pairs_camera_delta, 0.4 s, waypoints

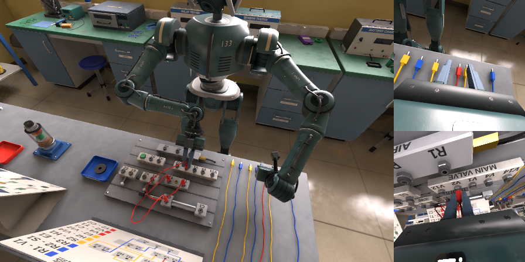R -42 136 744, -19 98 12, 96 21 -17, 13. L 292 152 757, 19 -11 98, 96 22 -16, 36. Base. Camera 710, 1 -67 -74

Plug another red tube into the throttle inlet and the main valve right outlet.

R: position x=+0 y=-1 z=-1 rotation rx=-0.3 ry=-0.2 rz=+0.2 grip=+15 | L: position x=+0 y=+0 z=+0 | base forward=+0 left=+0 turn_left=+0.0
